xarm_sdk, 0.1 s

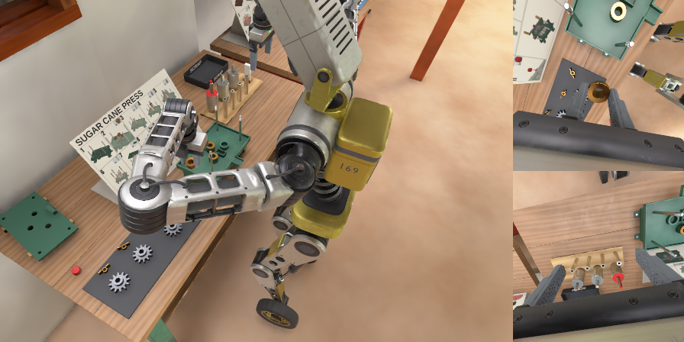R 330 -319 306, 0 0 -100, 5 100 0, 110. L 360 141 225, 1 -8 -100, -99 -14 0, 32. Base. Camera -20 646 975, 20 -58 -79, -92 -38 5
right.set_servo_cartesian([330.4, -319.3, 306.2, 179.9, 0.1, 177.0])
right.set_gripper_position(850)
left.set_servo_cartesian([360.0, 141.4, 225.0, -179.8, -4.7, -81.8])
left.set_gripper_position(244)
base.move(0.0, 0.0, 0.0)

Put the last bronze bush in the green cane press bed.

right.set_servo_cartesian([330.1, -319.4, 306.3, 179.8, 0.1, 177.0])
left.set_servo_cartesian([360.1, 89.9, 243.1, -179.7, -5.8, -83.9])
left.set_gripper_position(0)
